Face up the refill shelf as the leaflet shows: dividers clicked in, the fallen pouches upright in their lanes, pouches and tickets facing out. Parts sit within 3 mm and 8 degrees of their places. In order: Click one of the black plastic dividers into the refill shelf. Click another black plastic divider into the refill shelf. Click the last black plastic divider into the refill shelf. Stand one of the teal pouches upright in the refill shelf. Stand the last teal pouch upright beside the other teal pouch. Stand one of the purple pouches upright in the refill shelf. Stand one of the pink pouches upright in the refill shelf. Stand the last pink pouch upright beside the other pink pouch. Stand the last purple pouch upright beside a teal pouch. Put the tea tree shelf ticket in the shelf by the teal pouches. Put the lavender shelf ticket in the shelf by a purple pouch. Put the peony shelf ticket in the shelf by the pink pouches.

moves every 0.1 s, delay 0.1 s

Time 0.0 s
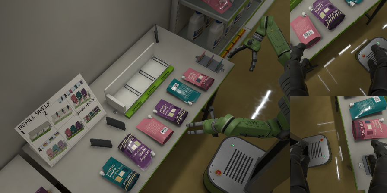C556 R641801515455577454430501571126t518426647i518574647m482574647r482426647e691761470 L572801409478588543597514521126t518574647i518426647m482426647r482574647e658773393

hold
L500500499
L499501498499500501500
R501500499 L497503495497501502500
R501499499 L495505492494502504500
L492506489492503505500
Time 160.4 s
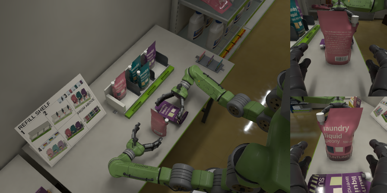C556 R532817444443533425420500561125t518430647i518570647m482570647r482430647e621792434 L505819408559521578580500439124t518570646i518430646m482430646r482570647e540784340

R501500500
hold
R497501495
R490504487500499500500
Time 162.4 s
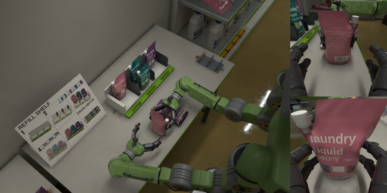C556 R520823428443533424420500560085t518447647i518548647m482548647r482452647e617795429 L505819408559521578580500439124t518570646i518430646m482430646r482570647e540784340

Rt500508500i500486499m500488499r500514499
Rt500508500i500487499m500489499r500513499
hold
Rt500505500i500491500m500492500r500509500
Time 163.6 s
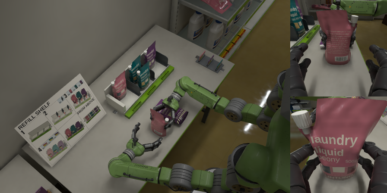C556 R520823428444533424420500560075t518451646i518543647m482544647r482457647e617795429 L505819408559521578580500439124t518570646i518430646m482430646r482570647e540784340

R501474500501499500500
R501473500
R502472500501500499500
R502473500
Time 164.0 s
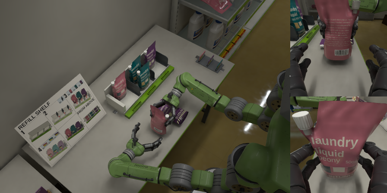C556 R520814428444534424420500559076t518451646i518543647m482544647r482456647e617792429 L505819408559521578580500439124t518570646i518430646m482430646r482570647e540784340

R501476500501500500500i500496499
R501480500r500505499
R501487500
Rm500496500
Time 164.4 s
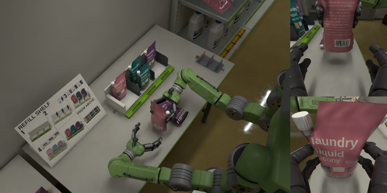C556 R520805428444536425420500560076t518451646i518543647m482544647r482456647e617790429 L505819408559521578580500439124t518570646i518430646m482430646r482570647e540784340

Rr500506500
hold
hold
hold
hold
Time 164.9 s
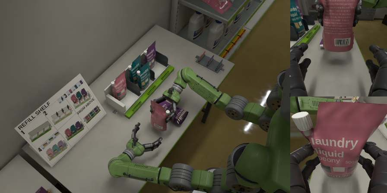C556 R520805428444536425420500560076t518451646i518544647m482545647r482455647e616789429 L505819408559521578580500439124t518570646i518430646m482430646r482570647e540784340

R499498503500507500500
R496498508500515500500
R494498511500521500500
R493498513500524500500
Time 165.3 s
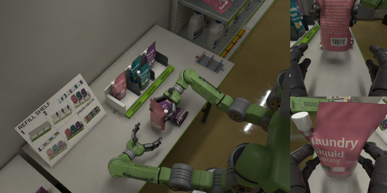C556 R518805431435536433429500570076t518451646i518544647m482545647r482455647e619791427 L505819408559521578580500439124t518570646i518430646m482430646r482570647e540784340

R492498513500525500500
R491498513500526501500
R491499513500526501500
R491498514500526500500
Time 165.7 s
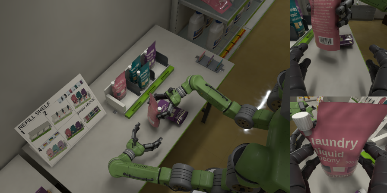C556 R513805437415536461458501591076t518451646i518544647m482545647r482455647e628795419 L505819408559521578580500439124t518570646i518430646m482430646r482570647e540784340

R491497514501526500500
R491498513501527501500
R491498513501527501500
R490497513501526501500
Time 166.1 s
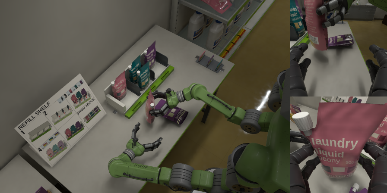C556 R509805443408537490489501599076t518451646i518544647m482545647r482455647e634796413 L505819408559521578580500439124t518570646i518430646m482430646r482570647e540784340

R490497513500526500500
R490498512500526500500
R489497513501526501500
R488497513501526501500
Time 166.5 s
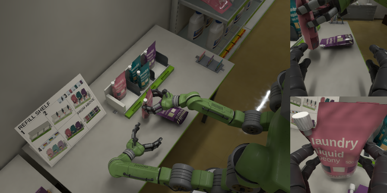C556 R504805451412537528530500595076t518451646i518543647m482545647r482455647e633794411 L505819408559521578580500439124t518570646i518430646m482430646r482570647e540784340

R483498517501524501500
R478499520501521500500
R473500523501513500500
R469502525500506500500
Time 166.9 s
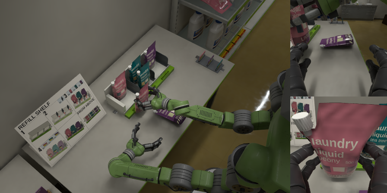C556 R496806459424536554558500581076t518451646i518543647m482545647r482455647e621793411 L505819408559521578580500439124t518570646i518430646m482430646r482570647e540784340

R468504526
R469503526
R475502521
R483501515
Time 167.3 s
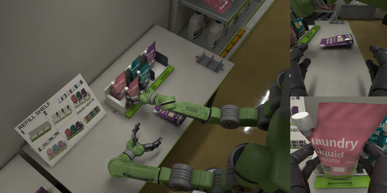C556 R482808470426537556561500580076t518451646i518543647m482545647r482455647e605789416 L505819408559521578580500439124t518570646i518430646m482430646r482570647e540784340

R492500508
hold
hold
hold
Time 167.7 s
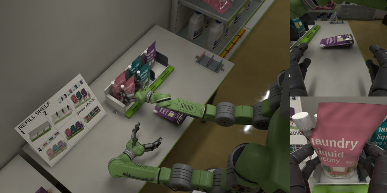C556 R478809473426537556560500580076t518451646i518543647m482545647r482455647e600787418 L505819408559521578580500439124t518570646i518430646m482430646r482570647e540784340

hold
hold
hold
R502497500
hold
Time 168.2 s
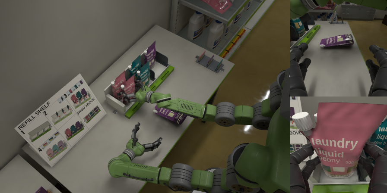C556 R478809473426537556560500580076t518451646i518543647m482545647r482455647e600787418 L505819408559521578580500439124t518570646i518430646m482430646r482570647e540784340

hold
R502498500
hold
R502501500501500501500
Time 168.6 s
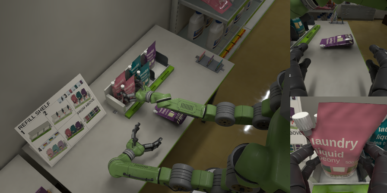C556 R478809473426537556560500580076t518451646i518543647m482545647r482455647e600787418 L505819408559521578580500439124t518570646i518430646m482430646r482570647e540784340

R502506500
R502510500
R502508500500501501500
R502507500
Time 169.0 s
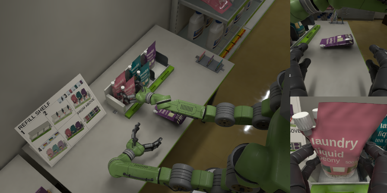C556 R478812473426536557561500580076t518451646i518543647m482545647r482455647e600788418 L505819408559521578580500439124t518570646i518430646m482430646r482570647e540784340

R502506500
R502504499
hold
R502500500
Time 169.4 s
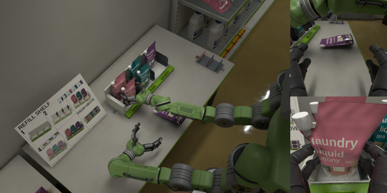C556 R478815473426535557561500579076t518451646i518543647m482545647r482455647e600790418 L505819408559521578580500439124t518570646i518430646m482430646r482570647e540784340

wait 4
R502500499t501501500i500496500r500505500
R503499499t501497501i500502501m500502501r500499501
Rt500491500i500512500m500511500r500489500
Rt500490500i500516500m500515500r500485500
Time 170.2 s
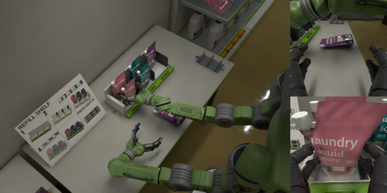C556 R478815473426535557561500579079t518450647i518545647m482546647r482454647e600790418 L505819408559521578580500439124t518570646i518430646m482430646r482570647e540784340

Rt500491500i500514499m500513499r500487499
Rt500495500
Rt500499500i500503500m500502500r500497500
hold
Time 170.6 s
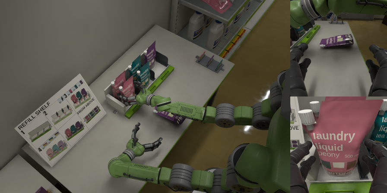C556 R478815473426535557561500579107t518438647i518561647m482561647r482439647e600790418 L505819408559521578580500439124t518570646i518430646m482430646r482570647e540784340

Ri500499500
R503499499r500501500
R509495494
R516492489
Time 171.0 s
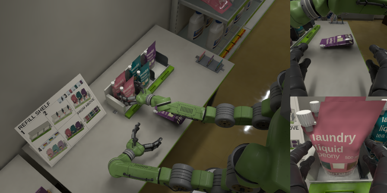C556 R479815473426535557561500579106t518439647i518561647m482561647r482438647e600790418 L505819408559521578580500439124t518570646i518430646m482430646r482570647e540784340

R520490486
R520488485
R521484485m500500499
R523482484
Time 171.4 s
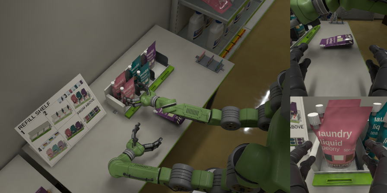C556 R486811467426535557561500579106t518439647i518561647m482561647r482439647e608792415 L505819408559521578580500439124t518570646i518430646m482430646r482570647e540784340

R520483486
R515486490
R508492495
R504497498
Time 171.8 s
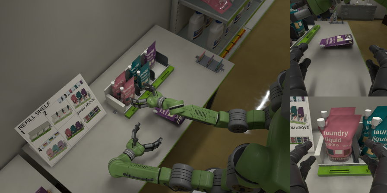C556 R493805462426535557561500579106t518439647i518561647m482561646r482439647e615793412 L505819408559521578579500439124t518570646i518430646m482430646r482570647e540784340

hold
hold
R492506507
R484513513
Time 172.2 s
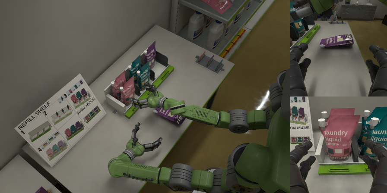C556 R494804461426535557561500579106t518439647i518561647m482561646r482439647e616793412 L505819408559521578580500439124t518570646i518430646m482430646r482570647e540784340

R479517518500501500500
R478517519
R479514518
R482511516500500500500t500503500i500497500m500496500r500502500
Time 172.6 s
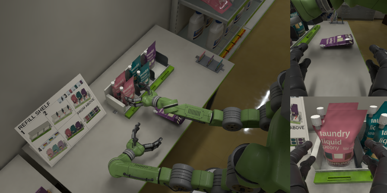C556 R485811468427535558562500579106t518439647i518561647m482561646r482439647e607792415 L505819408559521578580500439124t518570646i518430646m482430646r482570647e540784340

R484508514t500508500i500492500m500491500r500508500
R487506512t500511500i500488500m500487500r500511500
R493503507t500509500i500488500m500494500r500511500
R498501503t500506500i500495500m500494500r500504500
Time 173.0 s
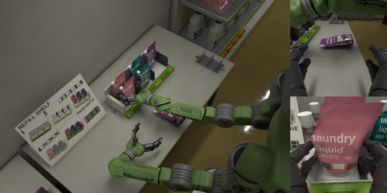C556 R478815474427535558562500578092t518446647i518554647m482553646r482446647e599790419 L505819408559521578580500439124t518570646i518430646m482430646r482570647e540784340

Rt500505500i500496500r500504500
Rt500497500i500495500m500494500r500505500
Rt500502500i500487500m500487500r500512500
Rt500505501i500485500m500485500r500514500
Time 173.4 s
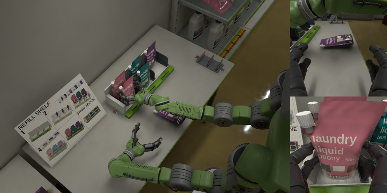C556 R477815474427535558562500579084t518450647i518549646m482549646r482451647e598789419 L505819408559521578580500439124t518570646i518430646m482430646r482570647e540784340

Rt500508500i500486499m500486499r500514499
Rt500508500i500488499m500488499r500513499
Rr500510499
R502499500t500504500i500493500m500492500r500508500
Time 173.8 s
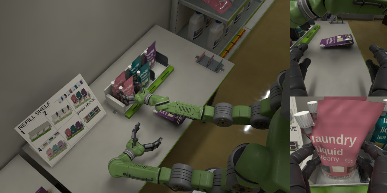C556 R477816475427536558562500579072t518452647i518540646m482540646r482458647e598789419 L505819408559521578580500439124t518570646i518430646m482430646r482570647e540784340

Ri500495500m500494500r500507500
R502498500t500503500i500496500m500495500r500506500
R501493500i500496500m500495500r500505500
R501488500t500502500i500496500m500496500
R501484499500499500500i500496500
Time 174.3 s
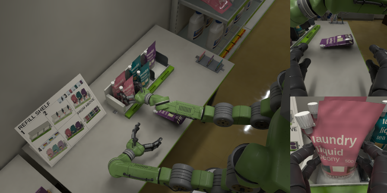C556 R477815475427536558562500579073t518452647i518541647m482541647r482456647e598789419 L505819408559521578580500439124t518570646i518430646m482430646r482570647e540784340

R502482498t500502500i500496500r500505500
R503487498500499501500m500495500r500505499
R502491499500499501500t500502500i500496499
R502496500
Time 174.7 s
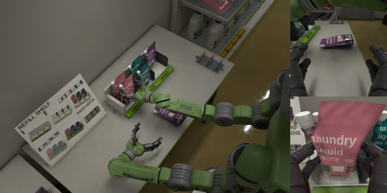C556 R477810474426536557561500579075t518451647i518542647m482543647r482455647e599788419 L505819408559521578580500439124t518570646i518430646m482430646r482570647e540784340

hold
hold
hold
R503502499m500495500r500505500
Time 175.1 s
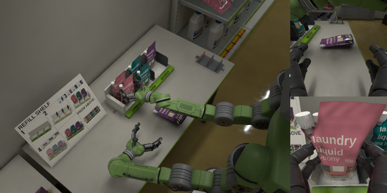C556 R477810474426536557561500580076t518451646i518543647m482543647r482455647e599788419 L505819408559521578580500439124t518570646i518430646m482430646r482570647e540784340

R505506499
R505508499
R503506500
R502506500
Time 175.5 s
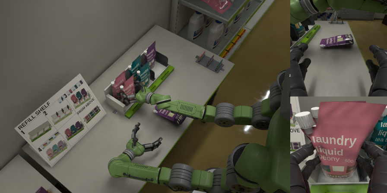C556 R478813474426536557561500580076t518451646i518543647m482543647r482455647e600789419 L505819408559521578580500439124t518570646i518430646m482430646r482570647e540784340

R501505500
R501502500
hold
hold
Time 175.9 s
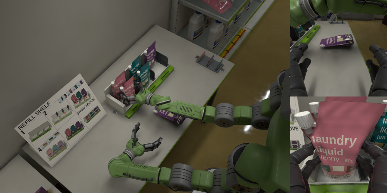C556 R478815474426536557561500580076t518451646i518543647m482543647r482455647e600790419 L505819408559521578580500439124t518570646i518430646m482430646r482570647e540784340

R502500500
R502500500
R502498500
R502494500
R502490500
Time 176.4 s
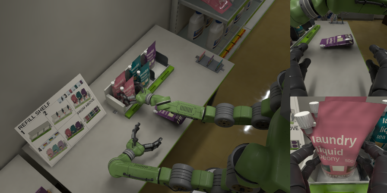C556 R478815474426536557561500580076t518451646i518543647m482543647r482455647e600790419 L505819408559521578580500439124t518570646i518430646m482430646r482570647e540784340

R501487500
R501488500
R502493499
R503499499
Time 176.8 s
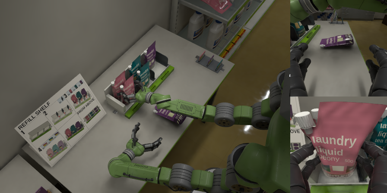C556 R478812474426536557561500580076t518451646i518543647m482543647r482455647e600789419 L505819408559521578580500439124t518570646i518430646m482430646r482570647e540784340

R503504499
R502507499
R502508500
R502505500
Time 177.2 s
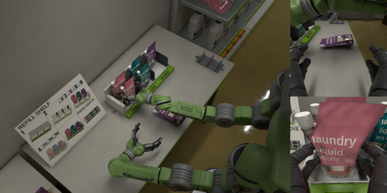C556 R478815474426536557561500580076t518451646i518543647m482543647r482455647e600790419 L505819408559521578580500439124t518570646i518430646m482430646r482570647e540784340

hold
hold
R502501500
hold
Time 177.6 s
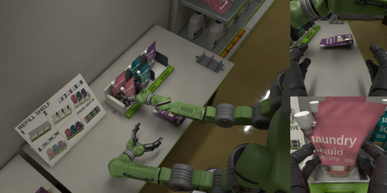C556 R478815473426535557561500580076t518451646i518543647m482543647r482455647e600790419 L505819408559521578580500439124t518570646i518430646m482430646r482570647e540784340

R501501500t500502500i500497500m500496500r500505500
R502501500t500497501i500504501m500503501r500498501
R503500499t500491500i500513500m500513500r500489500
Rt500490500i500516500m500517500r500485500
Rt500492499i500514499m500516498r500487499
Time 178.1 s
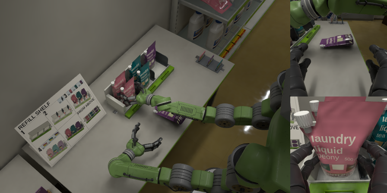C556 R479816473426536557561500580091t518444647i518551647m482550648r482448647e600791418 L505819408559521578580500439124t518570646i518430646m482430646r482570647e540784340

Rt500495500i500508499m500508499
Rt500499500i500503499r500498499
hold
Ri500499500r500501500
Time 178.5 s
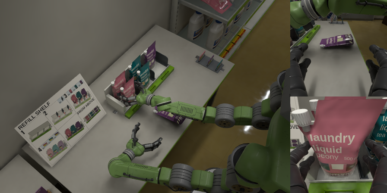C556 R479816473426536557561500580107t518439647i518562646m482561647r482439646e600791418 L505819408559521578580500439124t518570646i518430646m482430646r482570647e540784340

hold
R504498498
R511494493
R517491488
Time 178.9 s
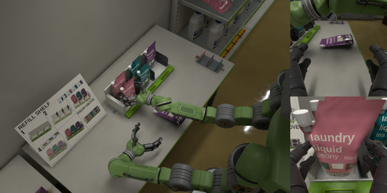C556 R479816473426536557561500580106t518439646i518561646m482561647r482439646e601791418 L505819408559521578580500439124t518570646i518430646m482430646r482570647e540784340

R520489486
R521486485
R522483484
R522482485
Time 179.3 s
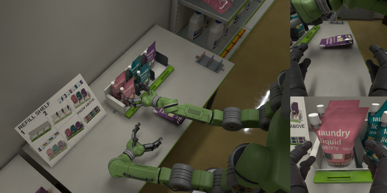C556 R488810466425536556560500580106t518439646i518561646m482561647r482439646e609793415 L505819408559521578580500439124t518570646i518430646m482430646r482570647e540784340

R518484487
R513487491
R507493496
hold
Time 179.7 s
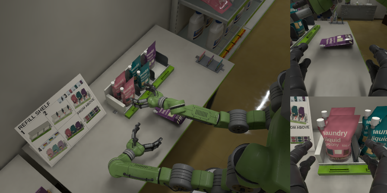C556 R494805462426536556560500580106t518439646i518561646m482561647r482439646e616794412 L505819408559521578580500439124t518570646i518430646m482430646r482570647e540784340

hold
R510503500496500494500t500498500i500502500m500501500r500498500
R521506499491500488500t500493500i500507500m500507500r500493500
R531510498487499482500t500491500i500509500m500509500r500491500e506482503
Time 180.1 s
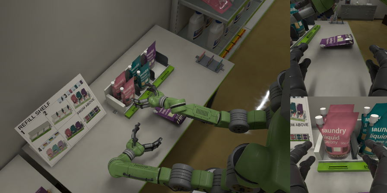C556 R495805462427539556561500580107t518439646i518561646m482561647r482439646e616793412 L505819408559521578580500439124t518570646i518430646m482430646r482570647e540784340

R538513498484499477500m500507500
R541514498481499474500 L501499500500500500500e499503501
R542517498480498472500
R542516498480498472500
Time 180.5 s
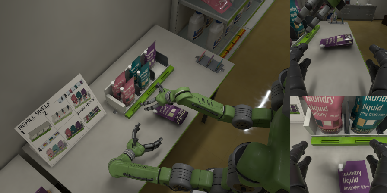C556 R512813460446574540559499581125t518430646i518570646m482570647r482430646e619786414 L505819408559521578579500439124t518570646i518430646m482430646r482570647e540784340

R542516498480499472500
R540515499481499473500e481483516
R535513499483499476500
R527510499487499482500
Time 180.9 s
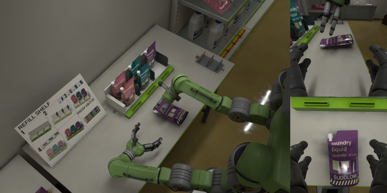C556 R530820458478596516557500582125t518430646i518570646m482570647r482430646e614778419 L505819408559521578580500439124t518570646i518430646m482430646r482570647e540785340

R520506500491499487500
R512503500495500493500
R505500500498500497500
hold
